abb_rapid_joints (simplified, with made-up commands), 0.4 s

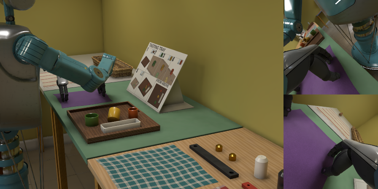R joints 65 1 -54 62 61 -65 -31, 567 67 815, 1 1 -100, 29 96 1, 48, tips 15 12 124, 21 71 126, 4 78 125. L joints 76 52 -89 117 97 -55 -51, 361 121 815, 0 -1 -100, 29 96 0, 46, tips 16 -13 125, 21 -78 125, 4 -71 125. Torso joints 249. Base. Camera -462 -1595 1400, 59 75 -30, 78 -62 -2
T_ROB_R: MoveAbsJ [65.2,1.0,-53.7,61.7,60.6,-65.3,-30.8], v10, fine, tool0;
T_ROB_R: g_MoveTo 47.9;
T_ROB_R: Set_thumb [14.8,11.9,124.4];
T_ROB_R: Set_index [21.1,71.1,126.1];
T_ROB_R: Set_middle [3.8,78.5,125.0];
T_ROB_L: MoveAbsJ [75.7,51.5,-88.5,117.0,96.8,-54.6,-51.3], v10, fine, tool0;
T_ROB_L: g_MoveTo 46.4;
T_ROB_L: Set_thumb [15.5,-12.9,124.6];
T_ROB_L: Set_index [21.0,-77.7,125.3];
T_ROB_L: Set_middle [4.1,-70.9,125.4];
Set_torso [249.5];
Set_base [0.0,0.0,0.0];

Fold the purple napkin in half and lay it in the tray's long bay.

T_ROB_R: MoveAbsJ [64.9,1.0,-53.9,61.2,60.4,-65.2,-31.0], v20, fine, tool0;
T_ROB_R: g_MoveTo 0.0;
T_ROB_R: Set_thumb [17.2,46.1,117.3];
T_ROB_R: Set_index [20.2,49.8,120.0];
T_ROB_R: Set_middle [4.8,66.1,122.9];
T_ROB_L: MoveAbsJ [75.4,51.5,-88.8,116.6,96.5,-54.5,-51.6], v20, fine, tool0;
T_ROB_L: g_MoveTo 0.0;
T_ROB_L: Set_thumb [17.9,-49.2,116.4];
T_ROB_L: Set_index [20.1,-54.3,120.6];
T_ROB_L: Set_middle [4.1,-56.5,122.3];
Set_base [0.1,-0.1,0.0];
